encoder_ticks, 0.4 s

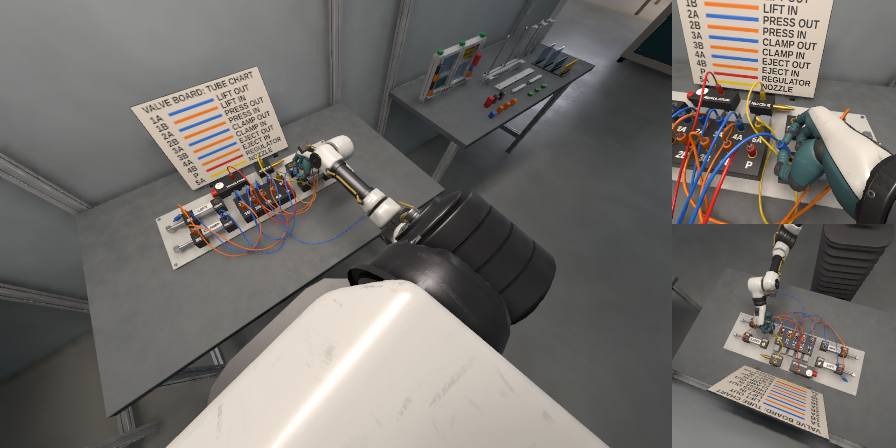R joints 11 29 90 44 -54 27, 536 -343 75, 18 51 -84, 94 -33 0, 3, tips 17 34 107, 18 58 109, 7 45 63, -11 43 56, -22 42 51. Torso joints 429. Base. Head -45 60. Camera 40 -52 695, 35 -35 -87, -71 -71 0
2168,2378,3067,2548,1430,2351,3,17,34,107,18,58,109,7,45,63,-11,43,56,-22,42,51,429,0,0,2048,1537,2730

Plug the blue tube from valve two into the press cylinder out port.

2162,2398,3092,2552,1415,2371,0,18,42,103,19,50,104,7,45,63,-11,43,55,-22,42,51,429,0,0,2048,1537,2730
